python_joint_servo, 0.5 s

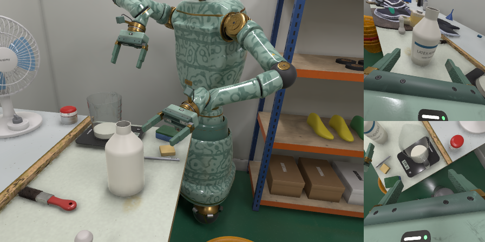R joints 121 8 -104 98 -123 76 -132, 533 71 255, 47 22 -85, 44 -90 1, 110. L joints 39 67 -53 105 -8 -51 -70, 608 425 122, 95 18 -26, 19 -98 -1, 110. Torso joints 257. Camera 985 1006 495, -56 -71 -43, -80 60 4
right.servo_j([2.117, 0.132, -1.808, 1.706, -2.141, 1.319, -2.298])
right.gripper.move(0.110)
left.servo_j([0.676, 1.173, -0.930, 1.840, -0.140, -0.890, -1.220])
left.gripper.move(0.110)
torso.move(0.257)

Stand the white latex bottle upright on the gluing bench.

right.servo_j([2.120, 0.131, -1.807, 1.706, -2.138, 1.322, -2.299])
left.servo_j([0.673, 1.181, -0.927, 1.855, -0.136, -0.897, -1.218])
